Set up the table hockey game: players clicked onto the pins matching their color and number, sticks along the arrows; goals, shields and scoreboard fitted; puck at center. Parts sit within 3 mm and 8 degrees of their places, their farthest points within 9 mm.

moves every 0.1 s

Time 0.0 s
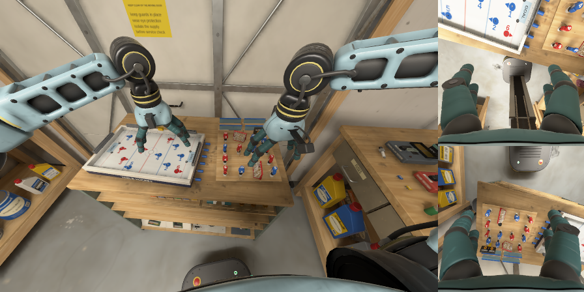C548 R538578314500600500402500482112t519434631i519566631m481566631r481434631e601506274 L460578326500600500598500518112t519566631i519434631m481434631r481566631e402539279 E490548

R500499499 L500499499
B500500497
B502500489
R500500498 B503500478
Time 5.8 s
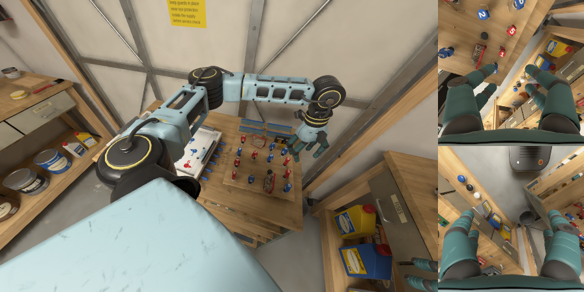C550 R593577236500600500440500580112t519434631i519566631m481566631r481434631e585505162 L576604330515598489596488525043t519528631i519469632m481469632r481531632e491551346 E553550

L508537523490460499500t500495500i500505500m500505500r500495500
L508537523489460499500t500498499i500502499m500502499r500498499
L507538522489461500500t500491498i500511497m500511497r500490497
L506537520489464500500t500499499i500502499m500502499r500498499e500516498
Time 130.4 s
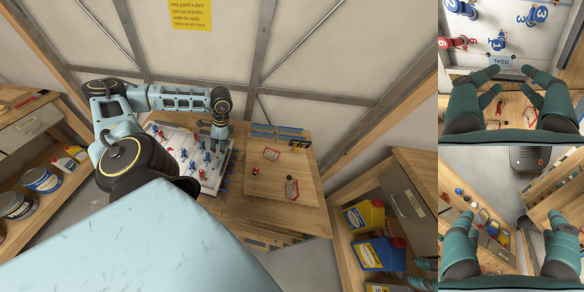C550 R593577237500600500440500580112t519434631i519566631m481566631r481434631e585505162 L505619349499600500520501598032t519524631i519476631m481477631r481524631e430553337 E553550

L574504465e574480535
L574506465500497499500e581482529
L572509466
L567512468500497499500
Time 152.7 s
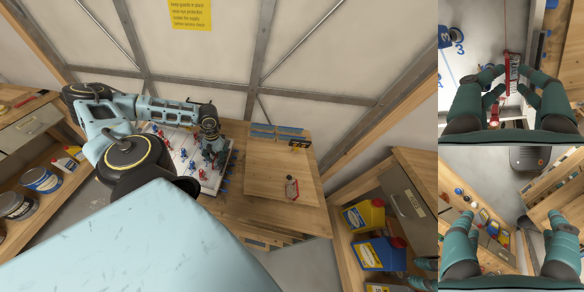C550 R593577237500600500440500580112t519434631i519566631m481566631r481434631e585505162 L497630343510600498595490471017t519518631i519484631m481484631r481518631e420553329 E553550

hold
Lt500501500r500502500
Li500495501
L500498499
L502490498i500494501
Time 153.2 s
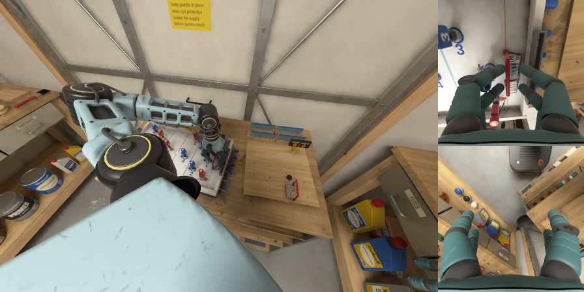C550 R593577237500600500440500580112t519434631i519566631m481566631r481434631e585505162 L497630343509600498595490470021t519520631i519483630m481480631r481521631e420553329 E553550

L508482495i500494501
L526479488500499501500m500499500
L546481480500499502500t500501500i500499500
L563487474500498503500m500498500
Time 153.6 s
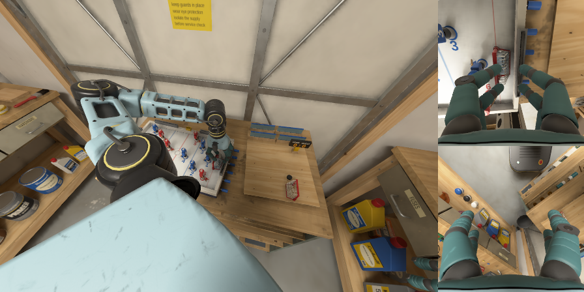C550 R593577237500600500440500580112t519434631i519566631m481566631r481434631e586505162 L505624341509600498595491471026t519520631i519478631m481480631r481521631e426553334 E553550

L571492471501498504500
L574496469501498504500
L574499468501498503500e593495528
L574501467501498503500e594495516
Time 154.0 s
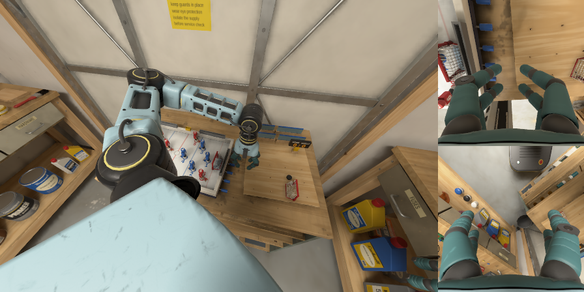C550 R593577236500600500440500580112t519434631i519566631m481566631r481434631e585505162 L529622331503600499596497473027t519521631i519478631m481478631r481521631e454552347 E553550

L574503468501498503500e593497504
L574506468501498503500e591501494
L573508469501498502500
L572509470502498502500
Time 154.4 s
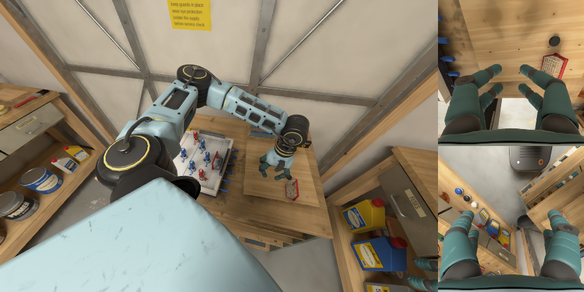C550 R593577236500600500440500580112t519434631i519566631m481566631r481434631e585505162 L551624322499600500597501475027t519521631i519478631m481478631r481521631e486552348 E553550

L567510471501498502500
L554511476501498501500
L538510483
L520507492
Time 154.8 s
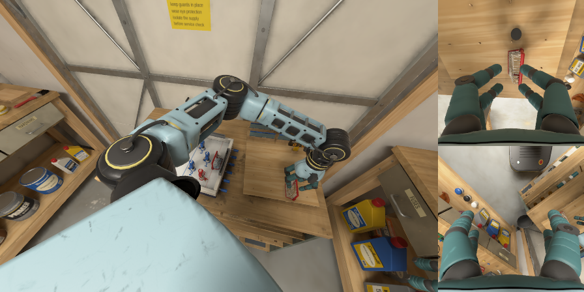C550 R592577236500600500440500580112t519434631i519566631m481566631r481434631e584505162 L574627312495600501597505478027t519521631i519478631m481478631r481521631e507555338 E553550

L508503498501500499500
hold
hold
hold
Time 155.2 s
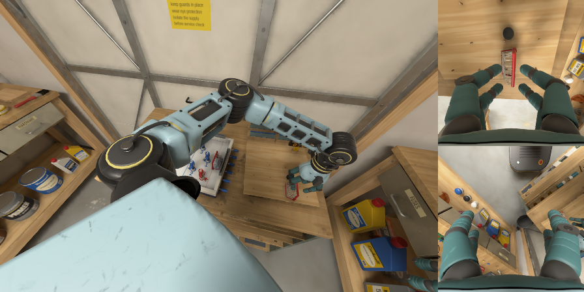C550 R593577236500600500440500580112t519434631i519566631m481566631r481434631e585505162 L577628312495600502597505478027t519521631i519478631m481478631r481521631e509555337 E553550

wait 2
L498500500
L498500501
hold
L498500501
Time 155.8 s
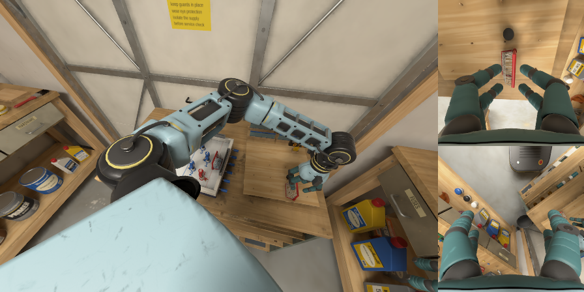C550 R593577236500600500440500580112t519434631i519566631m481566631r481434631e585505162 L576628312496600502597505478027t519521631i519478631m481478631r481521631e509555337 E553550

hold
hold
hold
L498507500499501500500
L497514500499501501500
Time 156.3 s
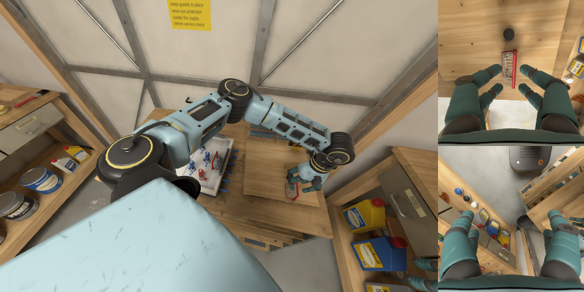C550 R593577236500600500440500580112t519434631i519566631m481566631r481434631e585505162 L576630312495600501597505477027t519521631i519478631m481478631r481521631e509556337 E553550

L497517500
L498515499
hold
hold
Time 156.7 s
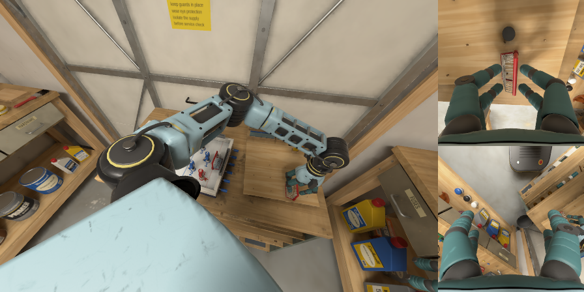C550 R593577236500600500440500580112t519434631i519566631m481566631r481434631e585505162 L576634312494600501597506477027t519521631i519478631m481478631r481521631e509558336 E553550

hold
hold
Lt500496500i500505500m500505500r500495500
hold
Lt500496500i500505500
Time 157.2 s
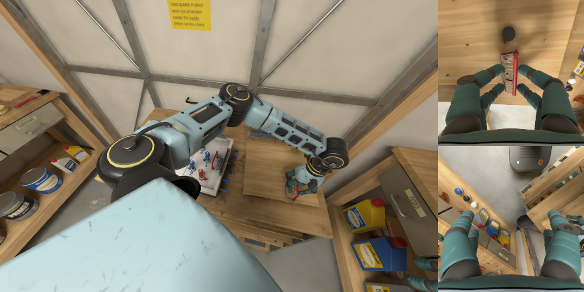C550 R593577236500600500440500580112t519434631i519566631m481566631r481434631e585505162 L576634312495600501597505477022t519519631i519481631m481481631r481518631e509558336 E553550

L499500500t500496500i500505500m500505500r500495500
Lt500496500i500505500m500505500r500495500
Lt500500501i500502500m500501500r500499500
Lt500499499i500504498m500504498r500496498
hold
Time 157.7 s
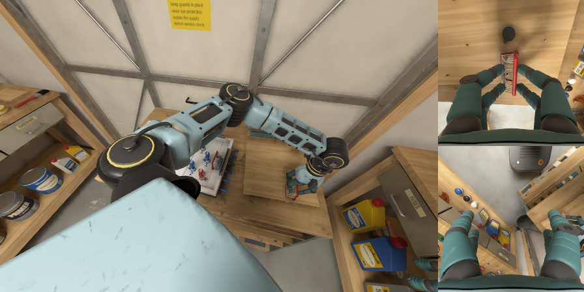C550 R593577236500600500440500580112t519434631i519566631m481566631r481434631e585505162 L576634312495600501597505477017t519517632i519483632m481483631r481516632e509558336 E553550

L499495500
L499486500t500498499m500503499
L494478502i500503499r500497499
L486474505500501500500
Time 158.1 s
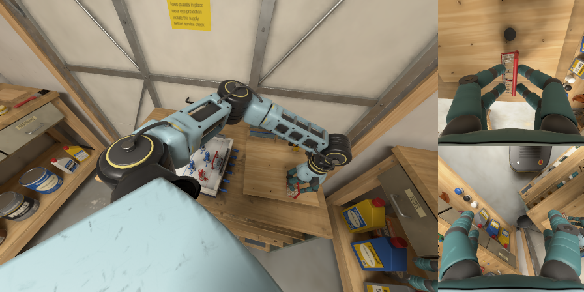C550 R593577236500600500440500580112t519434631i519566631m481566631r481434631e584505162 L575630313495600501597505477017t519517630i519484631m481483631r481516631e508557337 E553550

L471474511
L453475519
L439476525
L430478529e431486525
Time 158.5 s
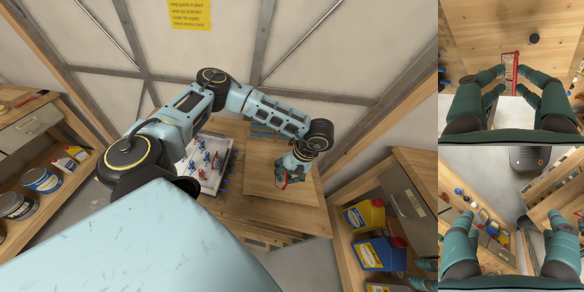C550 R593577236500600500440500580112t519434631i519566631m481566631r481434631e585505162 L560621319496600501597505476017t519517630i519484631m481483631r481516631e495552344 E553550

L426481530500501501500e425488519
L425483530e421491512
L424485530
L424485529
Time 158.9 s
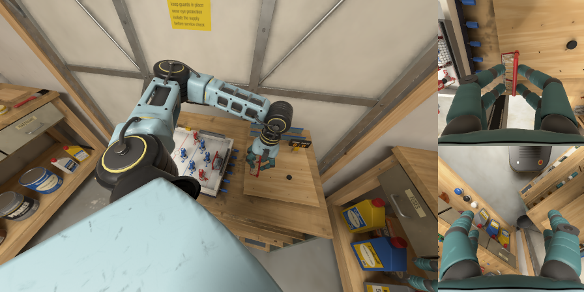C550 R593577236500600500440500580112t519434631i519566631m481566631r481434631e585505162 L535616329496600501597504475017t519517630i519484631m481483631r481516631e468549349 E553550

L424485529500501502500
L424486529
L424486529
L423487528500501502500
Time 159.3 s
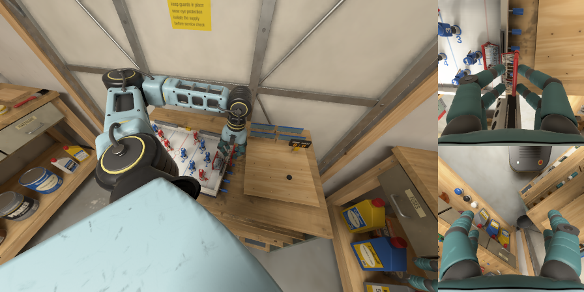C550 R593577236500600500440500580112t519434631i519566631m481566631r481434631e585505162 L513611338496600501597505474017t519517630i519484631m481483631r481516631e439551342 E553550

L422487527
L422487527e440514446
L422487526e448514443
L423487525e456514442
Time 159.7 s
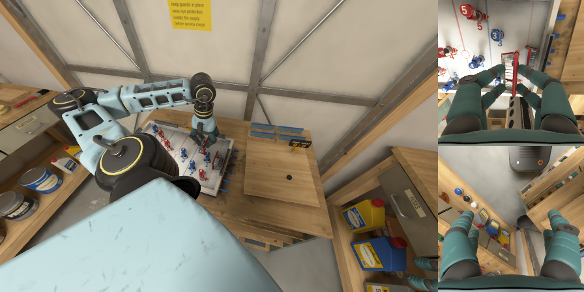C550 R593577237500600500440500580112t519434631i519566631m481566631r481434631e586505162 L483606349495600501596505474017t519517630i519484631m481483631r481516631e417555324 E553550

L422488525500501502500e465510445
L422488525e473499450
L421488524501501502500
L421488524501501502500e484489460
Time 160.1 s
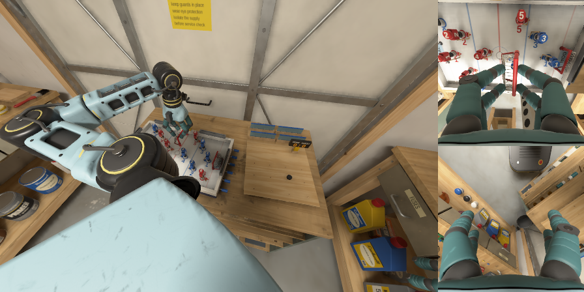C550 R593577237500600500440500580112t519434631i519566631m481566631r481434631e586505162 L457603357495600501596505473017t519517630i519484631m481483631r481516631e406557306 E553550

L420488523e488483466
L420489523e492484474
L420492523501501501500e495489481
L420496523e497495487
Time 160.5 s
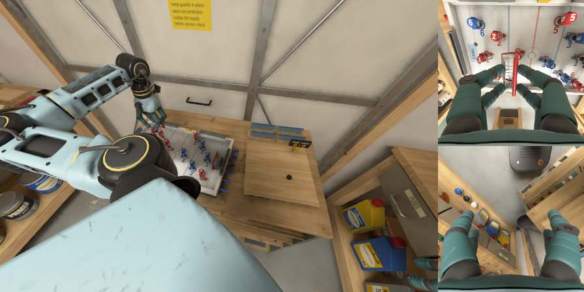C550 R593577237500600500440500580112t519434631i519566631m481566631r481434631e586505162 L431600365495600501596505472017t519517630i519484631m481483631r481516631e403553296 E553550

L422507522501501502500e499499495
Re501501500 L425521521e500503500
L436537517e501507503
L450552513e502512507
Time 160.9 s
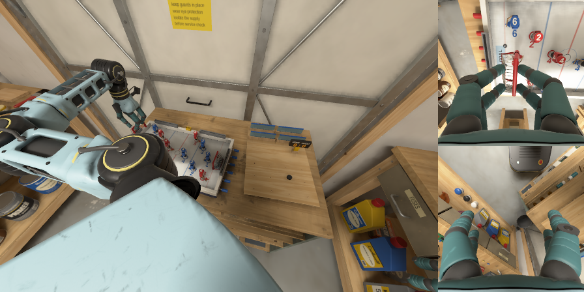C550 R593577237500600500440500580112t519434631i519566631m481566631r481434631e586505162 L407608372494600501596506471017t519517630i519484631m481483631r481516631e403553295 E553550

L467556508e502512506
L482550504e502511504
L492534501501501501500e502509503
L498518499
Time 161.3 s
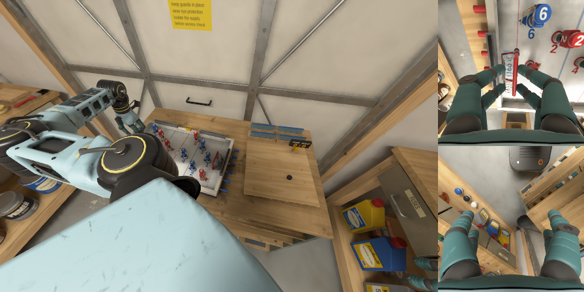C550 R593577237500600500440500580112t519434631i519566631m481566631r481434631e586505162 L401624374493600501595507471017t519517630i519484631m481483631r481516631e404558297 E553550

hold
hold
hold
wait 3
L501498498
